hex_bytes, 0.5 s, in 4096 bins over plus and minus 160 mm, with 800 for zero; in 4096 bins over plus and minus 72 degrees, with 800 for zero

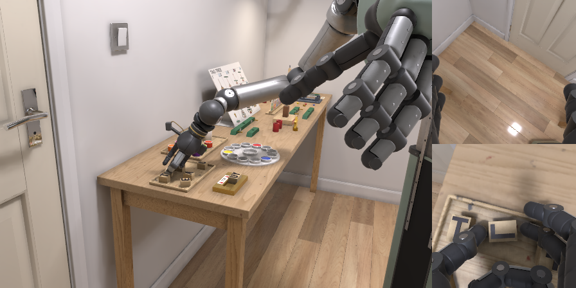R -137 473 1131, -56 83 4, 7 0 100, 35, tips 0 -28 145, 23 29 146, 0 25 146, -23 -22 97. L 99 76 335, -71 70 -12, -16 1 99, 126, tips 0 76 145, 23 -74 147, 0 -74 147, -23 -74 147. Base. Camera 504, 1 32 95, 100 -3 0

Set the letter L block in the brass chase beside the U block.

800800800800800800E9C8008737FB80080080080073B7FC800800800800800800800800800000800800800800800800800800800800800800800800800
